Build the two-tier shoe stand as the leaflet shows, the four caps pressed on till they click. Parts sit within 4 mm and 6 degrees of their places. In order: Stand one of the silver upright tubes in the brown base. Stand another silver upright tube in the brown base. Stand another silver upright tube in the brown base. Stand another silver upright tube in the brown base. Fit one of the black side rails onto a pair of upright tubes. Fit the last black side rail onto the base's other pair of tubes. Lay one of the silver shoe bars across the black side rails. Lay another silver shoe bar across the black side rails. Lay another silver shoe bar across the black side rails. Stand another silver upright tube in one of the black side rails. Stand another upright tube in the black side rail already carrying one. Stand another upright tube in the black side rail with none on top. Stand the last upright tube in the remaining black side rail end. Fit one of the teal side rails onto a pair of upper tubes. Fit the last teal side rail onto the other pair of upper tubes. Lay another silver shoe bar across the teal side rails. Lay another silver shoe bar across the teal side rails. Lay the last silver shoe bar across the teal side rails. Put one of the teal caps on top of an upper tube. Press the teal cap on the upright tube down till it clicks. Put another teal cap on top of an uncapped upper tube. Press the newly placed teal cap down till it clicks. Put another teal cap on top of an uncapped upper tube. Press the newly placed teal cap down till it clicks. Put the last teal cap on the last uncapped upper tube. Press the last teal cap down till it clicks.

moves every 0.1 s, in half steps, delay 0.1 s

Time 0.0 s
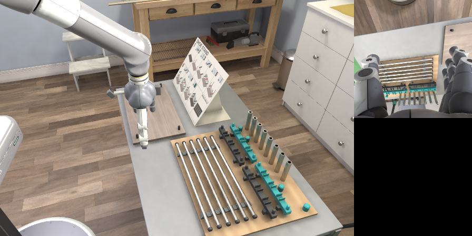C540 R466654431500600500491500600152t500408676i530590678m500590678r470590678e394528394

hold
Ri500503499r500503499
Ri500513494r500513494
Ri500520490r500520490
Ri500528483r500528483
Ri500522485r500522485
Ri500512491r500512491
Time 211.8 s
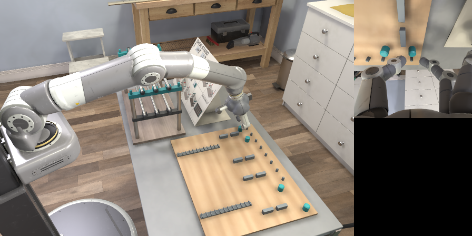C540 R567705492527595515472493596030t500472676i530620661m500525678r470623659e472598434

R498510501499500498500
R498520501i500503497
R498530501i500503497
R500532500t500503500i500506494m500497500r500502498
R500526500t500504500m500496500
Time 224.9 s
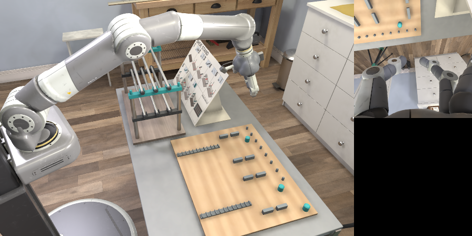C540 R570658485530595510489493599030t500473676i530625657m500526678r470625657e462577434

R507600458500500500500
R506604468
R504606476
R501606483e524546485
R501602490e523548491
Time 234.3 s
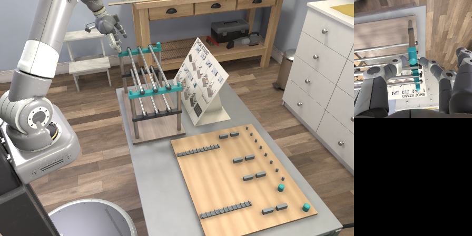C540 R421648571530595510489493599027t500474676i530607671m500525678r470605670e411552471

R500470500
R500482500t500505500m500494500r500505496
Rt500505500m500494500
Rt500505500m500494500
Rt500505500m500494500
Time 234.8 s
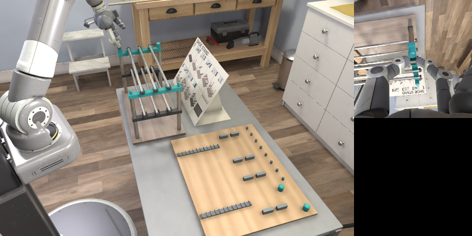C540 R421644571530595510489493599010t500482676i530624657m500515678r470625657e410550469

Rt500505500m500494500
R500502500t500505500m500494500
Rt500505500
R500502500t500502500m500498499
R500504500t500506497i500498502m500489495r500499501
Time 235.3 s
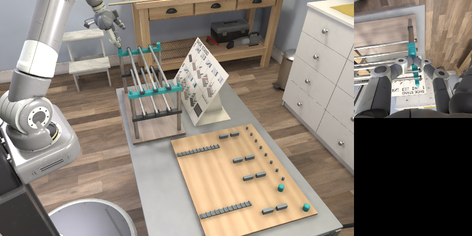C540 R421644571530595510489493599000t500488676i530624657m500509679r470625657e410551470

R500506500t500509496i500493506m500484493r500492506
R501508497t500503499i500493506m500494498r500491508
R501512497t500504499i500492506m500492497
R501522497i500493505r500494504
R501532497500500500500t500505498i500496503r500499500
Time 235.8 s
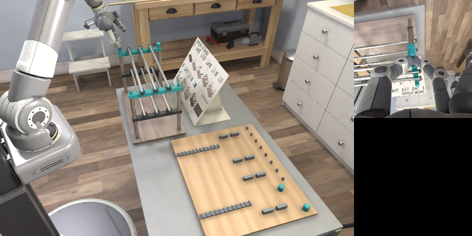C540 R421645571530595511489492599000t500488676i530616663m500508678r470617664e410551470

R501542495i500499501r500501499
R501550495i500502499r500502499
R504552495m500490497r500501499
R504554495
R504556495
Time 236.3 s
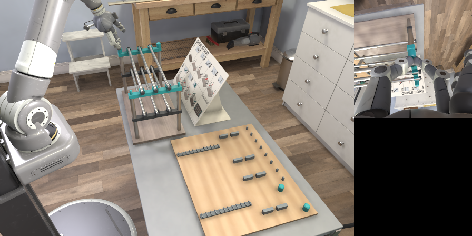C540 R421646571531594513488490599000t500489675i530616664m500510677r470616664e409550469

hold
hold
R503540498
R504524500t500504499i500501499r500501500
R504508502t500499500i500503498m500496499r500503498
R503494501t500491500i500506495m500508500r500506496
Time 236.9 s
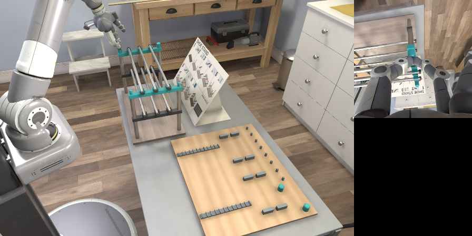C540 R421646571530595512489491599000t500488675i530616664m500509678r470617663e409550469

R503492501t500485500i500507494m500516500r500507494
R502492499t500485501i500506495m500516501
hold
hold
R500488500t500498500m500502500
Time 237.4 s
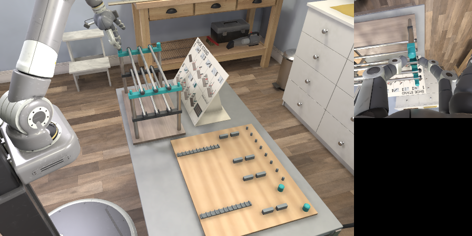C540 R421644571530595511489492599027t500473676i530625657m500524678r470624657e409550469

R503472498e504496491
R519456481
R538452463500502500500
R558460441
R570474430500502500500
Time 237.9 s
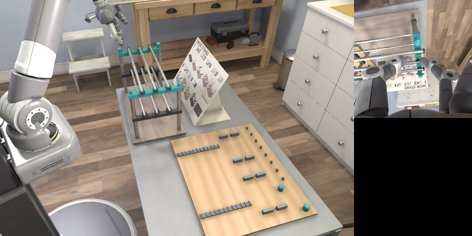C540 R427635566530595511489492599030t500472676i530625657m500525678r470624657e410547464

R578484424498504501500
R579490422
R579496422
R579500422500502500500
R580504423500504500500
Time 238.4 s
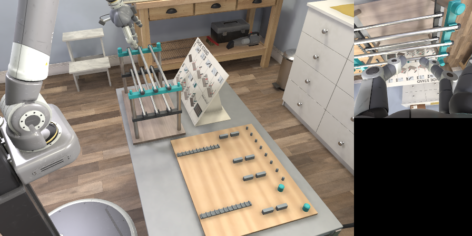C540 R448632545530595510491492599030t500472676i530625657m500525678r470624657e410538446

R578508424
R578510424e504490460
R579512422500504500500
R579516422
R578516424
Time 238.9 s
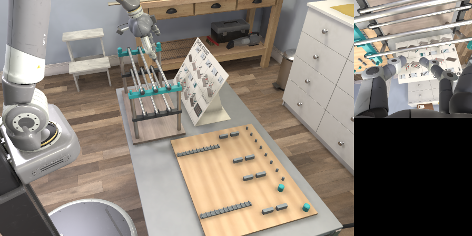C540 R470634524530595510494492599030t500472676i530625657m500525678r470624657e410535434

R578518424499502498500
R577522423497504499500
R576522425
R576524425500502500500
R578526424
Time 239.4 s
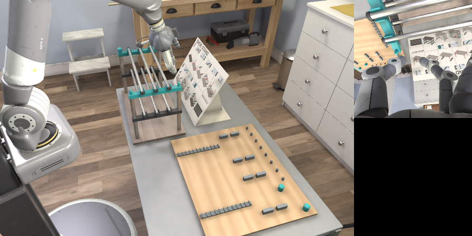C540 R492640503530595508495493600030t500472676i530625657m500525678r470624657e413535428

R575528424500504500500
R575530426e538514474
R576530425
R576532425499502498500
R575534426499504498500
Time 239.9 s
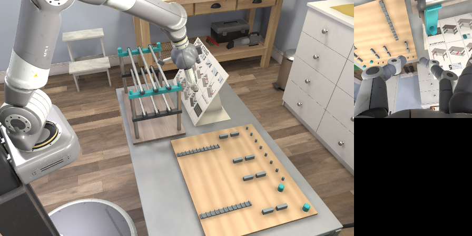C540 R513648483530595508497493600030t500472676i530625657m500525678r470624657e423538422

R573536428
R573536428502502499500
R575538426
R573540428499502498500
R571542429499504498500
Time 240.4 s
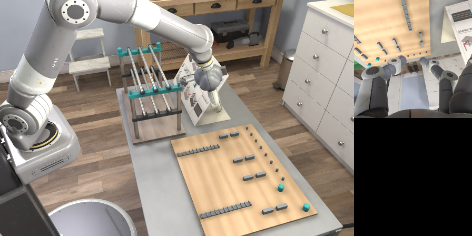C540 R534658463530595507500492600030t500472676i530625657m500525678r470624657e436545415

R572542430
R572544430
R572548430500502500500e552552466
R570548430e551556464
R569550432501502497500e547560469
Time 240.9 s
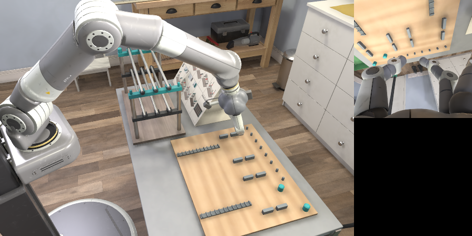C540 R554671444530595506502493600030t500472676i530625657m500525678r470624657e450558408

R569552432501502497500
R569554432499504498500
R569554432
R566556436
R565560437501502497500
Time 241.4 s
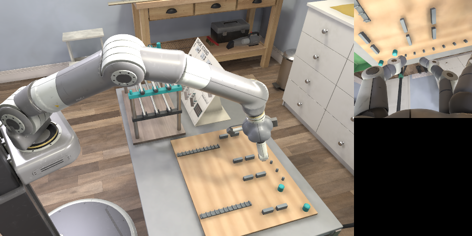C540 R574685425530595506504493600030t500472676i530625657m500525678r470624657e464577401

R563562438
R559564443499502498500
R553562452499502498500
R535552469499502498500
R518536484
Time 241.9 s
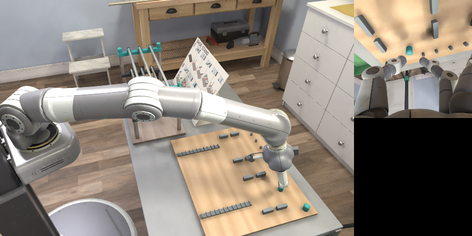C540 R589703410530595505506493600030t500472676i530625657m500525678r470624657e474604399

R509514495
R503504501
hold
hold
R500506500
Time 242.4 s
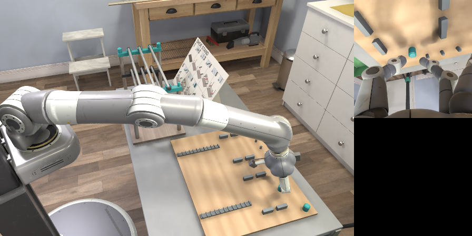C540 R591706409531595505506493600030t500472676i530625657m500525678r470624657e475611400

R498514501501502497500
R499524503
R501530502t500504500m500496500
R498528501t500505500m500495500
R500518500t500505500m500495500
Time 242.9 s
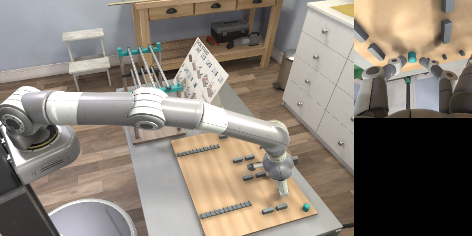C540 R591712409532595505507493600027t500474676i530625657m500524678r470624657e476613400

Rt500505500m500495500
Rt500502500m500499500
Rt500504499i500499501m500494498r500499501
R498502501t500508497i500496504m500488495r500493506
R498490501t500512495i500492507m500481492
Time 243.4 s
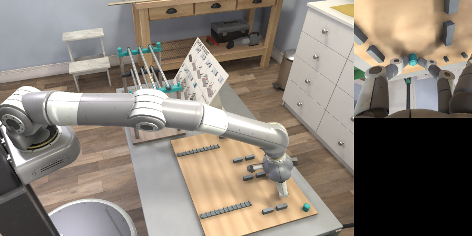C540 R591713409532595504507493600017t500478676i530625657m500519678r470624658e476614400

R498472501i500491507m500483493r500492506
R489450509t500508497i500492507m500489496r500492506
R476436522t500504499i500492506m500494498r500492506
R459432537i500492505r500492505
R444434550i500492505m500492498r500492505
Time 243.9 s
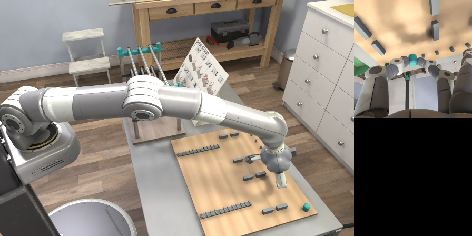C540 R587702412532595505507493600015t500479675i530613667m500518677r470612667e474603399

R435440558i500493504m500493498r500492505e465402505
R432446562t500506498i500493504m500491497r500492505e465414507
R432452562t500507497i500493504m500489496r500492504e461420517
R431452563t500508497i500494503m500487495
R429452564t500509497i500496502m500486495r500496502
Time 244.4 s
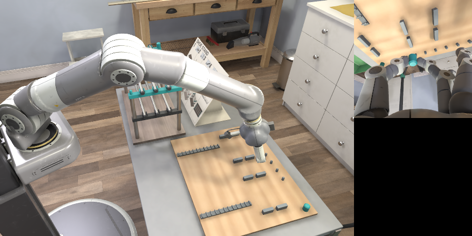C540 R569686428533594505507493600015t500479675i530601674m500518677r470599674e463577401

R431452563t500510497i500497501m500484494r500496501
R432454562t500511496i500497501m500483493r500497501
R432452565i500497501
R431452563i500497501
R431452563
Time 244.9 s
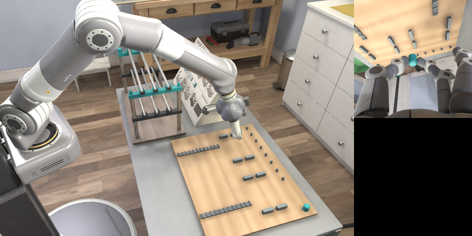C540 R550673445533594505507493600014t500480675i530596676m500517677r470595676e450558409

R431454563
R432454565
R431454563499500503500
R431454563
R431452563
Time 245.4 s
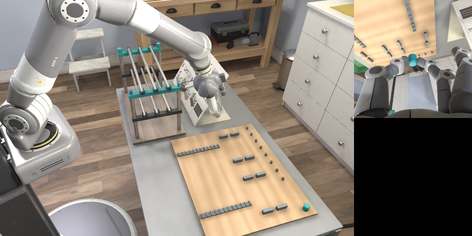C540 R530660462532595505507493600014t500480675i530594676m500517677r470595676e435545417

R432452562e452472513
R432454562
R432456562
R429456564
R429458564501498502500
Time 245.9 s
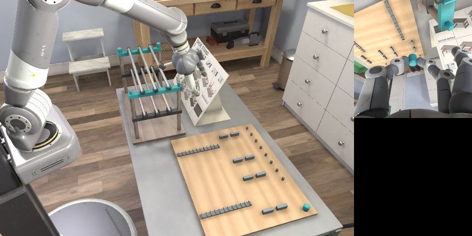C540 R511648479532595504507493600014t500480675i530594676m500517677r470595676e421537421

R434466561t500510497m500485495
R440478555t500509497m500487495
R458496539t500507497m500489496r500499501
R477512521t500504499m500493498
hold
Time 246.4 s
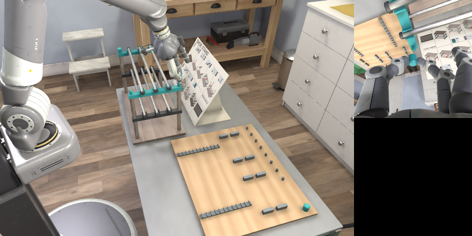C540 R495642493532595505506493600015t500480675i530594676m500518677r470595676e411534425

R498504501501500502500r500501500
Ri500501500
hold
hold
R501506502
R500512504497500499500
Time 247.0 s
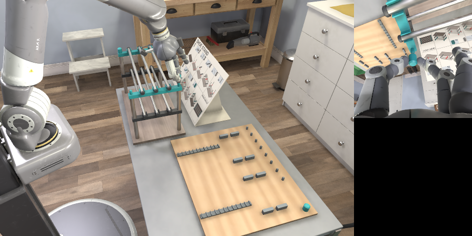C540 R495643493531595505506492600015t500479676i530595676m500518678r470596676e412534426

R499518503
R500520500499500498500
R500520500
R500520500
R500516500
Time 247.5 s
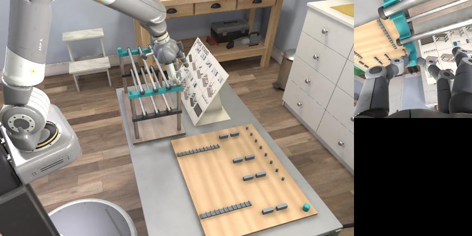C540 R495648494532595504506494600015t500479676i530595676m500518678r470596676e414535427

R500510500
R500504500
hold
hold
Rt500504499m500495499
Rt500501500m500498500
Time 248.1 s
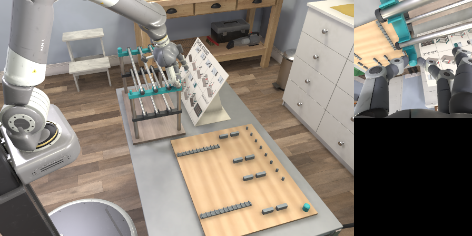C540 R495650494532595504506494600016t500479676i530595676m500518678r470596676e415536427

Rt500499500m500501500
Rt500498500m500502500
Rt500496500m500503500
R500498500t500495500m500504500
R500488500t500496500i500504498m500504500r500504498
R500478500t500505500i500529481m500495500r500529480
R500472500t500505500m500495500
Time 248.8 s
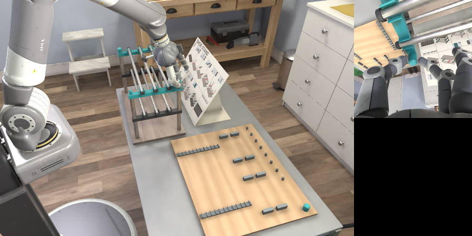C540 R495649494532595504506494600025t500474676i530596676m500523678r470596676e415535427

R499472498t500505500m500494500r500522484
R500482500t500505500m500494500
R500494500t500505500m500494500
Rt500505500m500494500
Rt500505500m500494500
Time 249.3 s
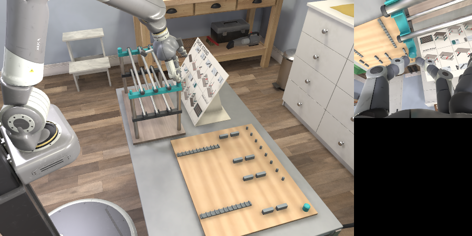C540 R495644494532595504506494600010t500481676i530624658m500515678r470624657e412534426

R500502500t500505500m500494500
Rt500505500
R500502500t500505500
R500502500t500502500m500498499
R500504500t500506497i500498502m500489495r500498502
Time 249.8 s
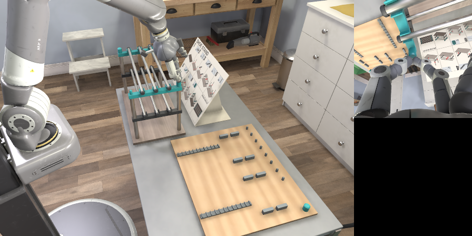C540 R495644494532595504506494600000t500487676i530624657m500508679r470624657e412534426

R500504500t500509496i500493506m500485493r500493506
R499508498t500503499m500493498
R499512498t500504498i500492506m500491496r500492506
R499520498r500492506
R501528497r500496503
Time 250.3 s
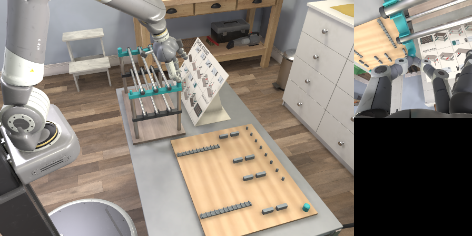C540 R495645494532595504506493600000t500488676i530617663m500508678r470618663e413535427

R500536496r500499501
R501540495i500501499m500490497r500502499
R501544495
R501546495
hold
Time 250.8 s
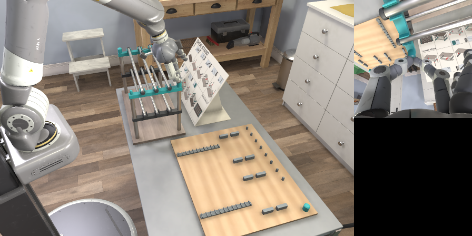C540 R495646494534594505506493600000t500488675i530615665m500509678r470615665e413535427

Ri500501499r500501499
hold
hold
R501532495
R502520496t500505499i500501500m500490497
R503506498t500500499i500503498m500497499r500502498
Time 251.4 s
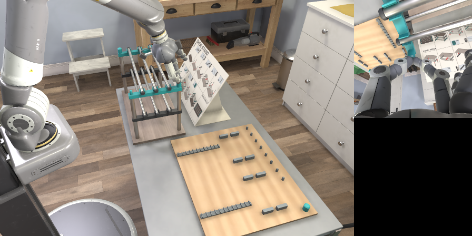C540 R494646494533594505506493600000t500487675i530616664m500508678r470616664e412535427

R503492501t500492500i500506496m500509500r500506495
R503478501t500486500i500507494m500517500r500508494
R505470497t500486501m500517501
R517480482500502500500
R535496465501504497500r500501499
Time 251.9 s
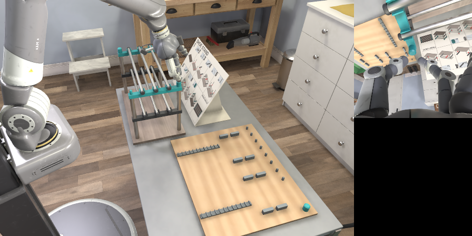C540 R496641493532595504506494600024t500475676i530624658m500523678r470624657e411534426

R556516445500506496500
R569530432501506495500e534510482
R574538429501506495500
R576540425501506495500
R573542428501506495500
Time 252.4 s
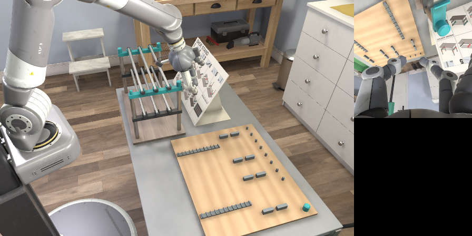C540 R513647477536593503511493599030t500472676i530624657m500525678r470625657e418536423

R573542428500506493500
R573542428500506493500
R574542429500506493500
R574542429499506494500
R573542428499506494500
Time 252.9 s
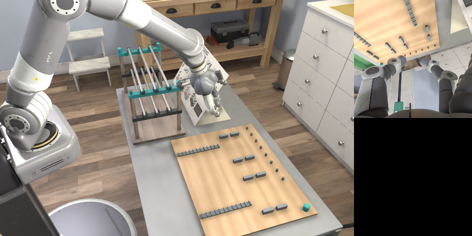C540 R534659457540592501517491598030t500472676i530624657m500525678r470625657e430542418

R573542428500506493500
R574540429500504493500
R574540429500506493500
R574542429500506493500
R573542428500506493500e550550470
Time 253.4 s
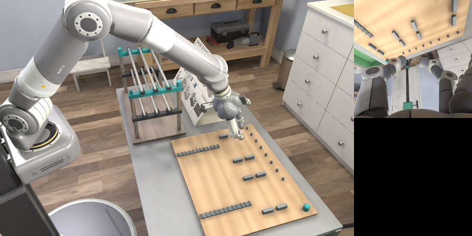C540 R554671438545590499522490597030t500472676i530624657m500525678r470625657e444552413

R574542429500506493500e549554468
R574540429500506493500
R574540429499506494500
R574542429499506494500
R574542429499506491500
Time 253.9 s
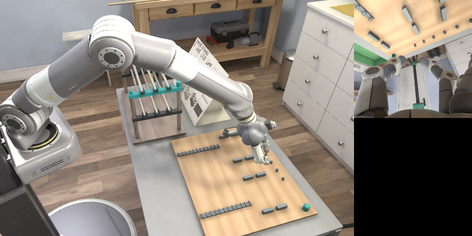C540 R575682418548587496527490596030t500472676i530624657m500525678r470625657e458568405

R574542429499506491500
R575542431499504494500
R575544431499506494500
R573546432499506491500
R568550438499506491500
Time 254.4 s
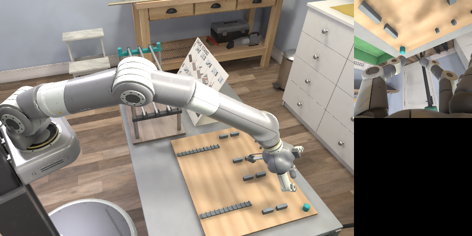C540 R595695399552585492532489594030t500472676i530624657m500525678r470625657e469590398

R558552446499504494500
R540546466499504494500
R521534485
R510514497
hold
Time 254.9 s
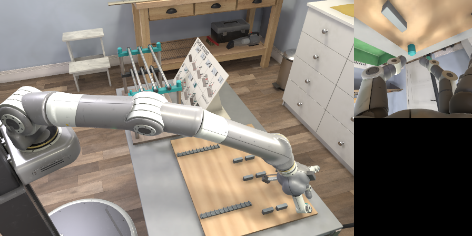C540 R607706388555583490535488593030t500472676i530624657m500525678r470625657e475615396

hold
hold
hold
R500508500
R498516501497500499500
R498526501
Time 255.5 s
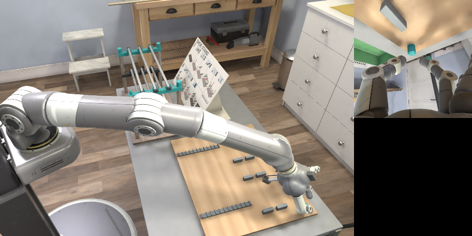C540 R607707388556582490534488593030t500472676i530624657m500525678r470625657e475616397

R501530502t500504500m500495500
R500526500t500505500m500494500
R500518500t500505500
Rt500505500m500495500
Rt500505500
